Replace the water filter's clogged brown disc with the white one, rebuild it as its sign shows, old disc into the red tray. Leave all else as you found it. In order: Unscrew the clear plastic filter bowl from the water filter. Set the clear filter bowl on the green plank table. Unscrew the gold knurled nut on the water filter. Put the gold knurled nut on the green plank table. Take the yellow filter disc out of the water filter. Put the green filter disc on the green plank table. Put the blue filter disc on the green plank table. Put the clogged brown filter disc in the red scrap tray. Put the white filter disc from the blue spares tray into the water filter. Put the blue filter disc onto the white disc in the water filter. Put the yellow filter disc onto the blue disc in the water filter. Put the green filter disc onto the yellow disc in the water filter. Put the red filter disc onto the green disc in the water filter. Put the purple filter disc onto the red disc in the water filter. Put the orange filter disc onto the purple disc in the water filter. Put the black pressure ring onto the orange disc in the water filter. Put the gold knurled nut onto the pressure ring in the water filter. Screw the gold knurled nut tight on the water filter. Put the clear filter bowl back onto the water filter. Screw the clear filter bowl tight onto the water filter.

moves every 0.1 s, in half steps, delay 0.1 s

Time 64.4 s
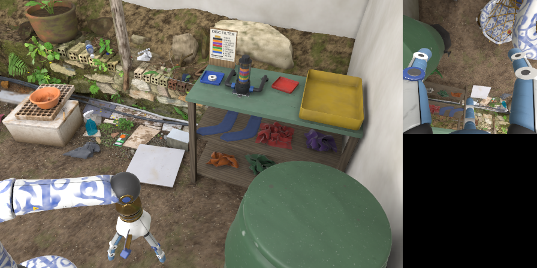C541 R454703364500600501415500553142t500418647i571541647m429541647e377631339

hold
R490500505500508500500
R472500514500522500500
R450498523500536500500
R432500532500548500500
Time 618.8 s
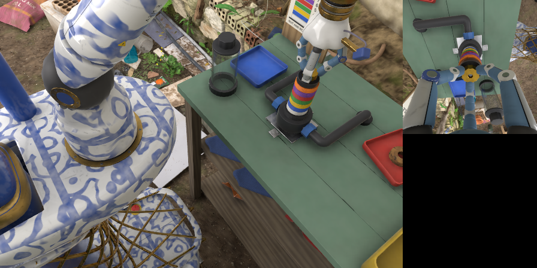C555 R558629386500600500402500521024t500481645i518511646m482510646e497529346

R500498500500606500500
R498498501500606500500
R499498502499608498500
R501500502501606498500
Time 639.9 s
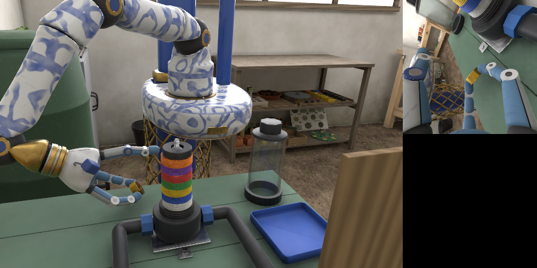C521 R471581386584546529457589485073t500416646i522513646m479510644e451493414

hold
hold
hold
R500506500502500499500
R500514500
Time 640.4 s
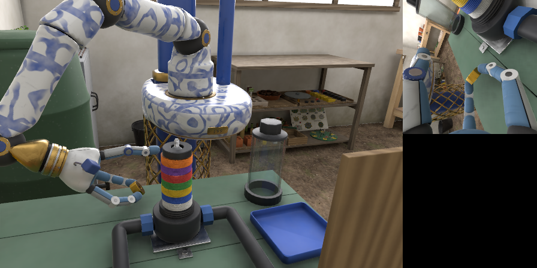C521 R471581386584545529457589485073t500416646i522513646m479510644e451494414

R500518500
R498518501
R498514501
R497510499
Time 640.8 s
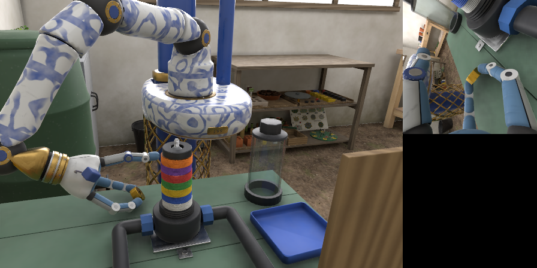C521 R471585387584545530457589485073t500416646i522513646m479510644e450497414

R496508498
R494506499
hold
R500500500
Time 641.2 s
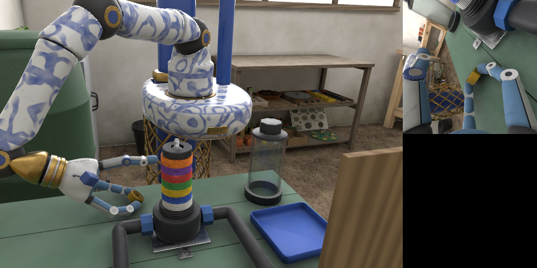C521 R470586386584545530457589485073t500416646i522512646m479510644e450499414

hold
hold
Ri508504500m488507499
Ri512507500
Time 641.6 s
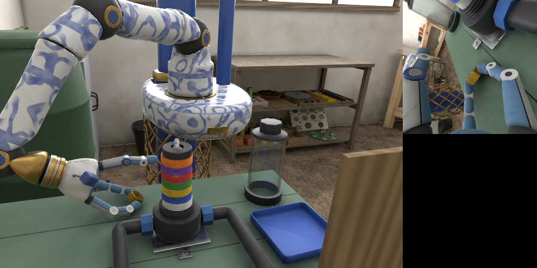C521 R470586386584545530457589485074t500416646i523512646m478510643e450499414

Ri514508499m489507498
R500500500i506504500m494504501
Ri498499501m501501503
Ri491496502m504499504
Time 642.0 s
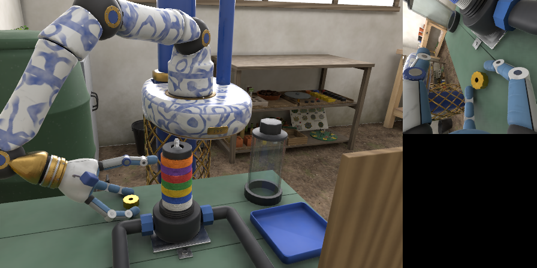C521 R470586386584545530457589485089t500416646i532518646m468517644e450499414

Ri487494501m505498502
Ri494497500
Ri500500499m502500501
Ri504502500
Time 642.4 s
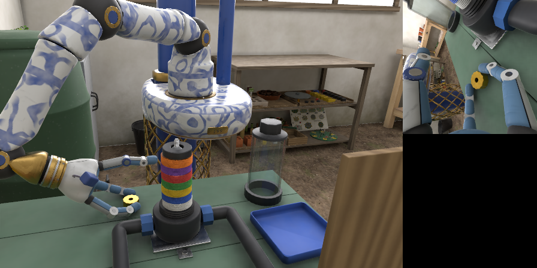C521 R470586386584545530457589485080t500416646i524514647m471516646e450499414

Ri504502500
hold
R500496500t500505500i503502500m499501500
R500476500t500511500
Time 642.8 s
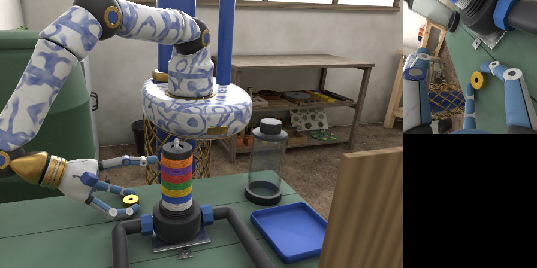C521 R470586386584545530457589485082t500417647i528516647m472516647e450499414

R500454500t500514500
R500444500498494504500t500516500
R502446499496482508500t500517500
R502460496493456517500t500518500
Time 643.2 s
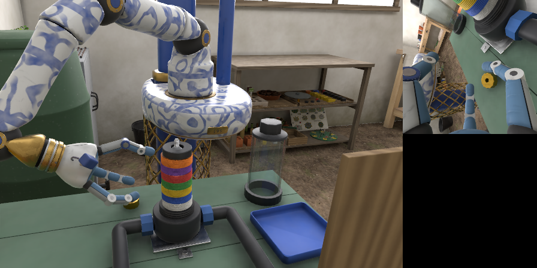C521 R470576386581548533456588481072t500436647i529517647m471517647e452489414

R505474494485432525500t500518500
R507482493478420528500t500514500
R505486497474418525500t500512500
R504486499472418522500t500512500
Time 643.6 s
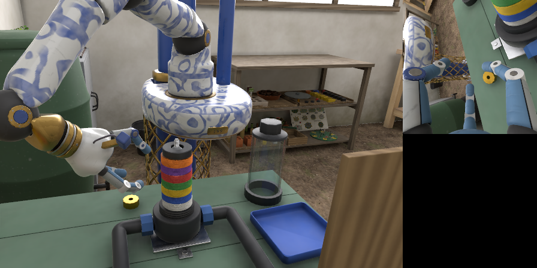C521 R470572386544568559461573445059t500455647i529517647m471517647e468481410

R504488499468418517500t500505500i499499500m501499500
R504490499465418512500t500510497i487492495m513492495
R504490499463418506500t500503500i500500499m499500500
R503492501464418501500t500506498i495497498m505497498
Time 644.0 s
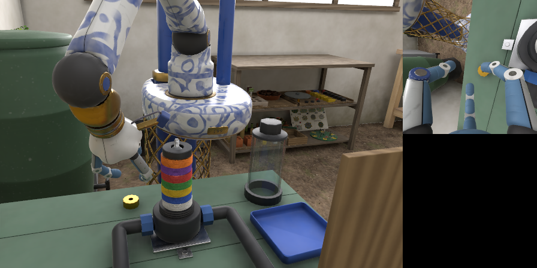C521 R470570386502586552499552414042t500465645i523513644m477513644e482465415

R501494502465418495500t500501501i507504502m493504502
R499496503466418490500e501432560
R498498504469420483500
R498500504471420479500
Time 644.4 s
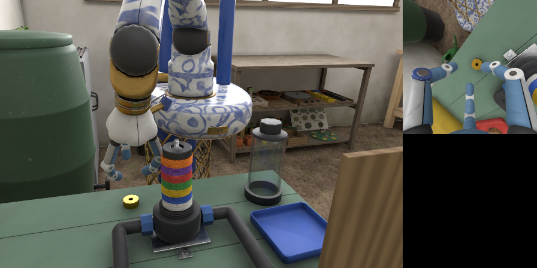C521 R469570386485596522555527421051t500466646i529516646m471516646e483450428

R497502502476422475500
R494504502479426473500
R491506501485438474500
R496504501493464486500
